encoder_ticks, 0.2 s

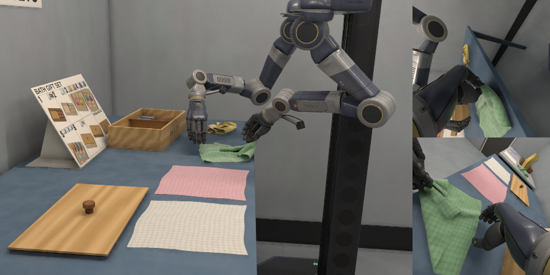R joints 22 32 -54 79 61 -84 -62, 422 -7 54, -6 0 -100, -10 99 1, 51, tips 15 16 124, 21 81 125, 4 82 125, -12 84 121, -27 86 109. L joints -17 -41 -20 123 11 -39 -81, 237 3 50, 56 0 -83, 0 100 0, 0, tips 10 -55 118, 22 -47 124, 4 -61 124, -13 -51 122, -27 -53 109. Torso joints 636. Base. Camera 262 1563 475, 9 -96 -26, -100 -10 2
2297,2418,1430,2948,2739,1094,1340,51,15,16,124,21,81,125,4,82,125,-12,84,121,-27,86,109,1858,1580,1825,3447,2178,1599,1127,0,10,-55,118,22,-47,124,4,-61,124,-13,-51,122,-27,-53,109,636,0,0,2048

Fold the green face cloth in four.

2274,2415,1423,2929,2742,1107,1322,58,15,10,125,21,83,125,4,83,125,-12,84,121,-27,86,109,1858,1580,1825,3447,2178,1600,1127,0,19,-73,107,19,-29,115,5,-55,122,-13,-51,122,-27,-53,109,636,0,0,2048
